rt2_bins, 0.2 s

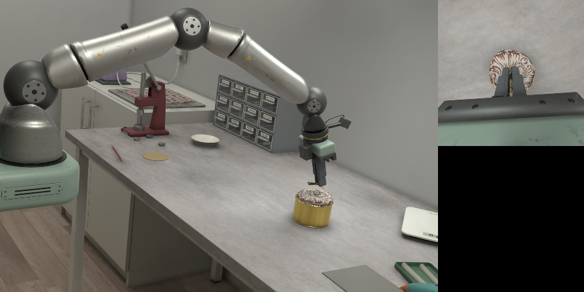R 743 -235 117, 29 -7 -95, -20 -98 1, 5. Base. Camera -359 -1288 610, 56 78 -28, 83 -55 12

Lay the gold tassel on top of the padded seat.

0 129 129 120 128 128 128 255 128 128 128
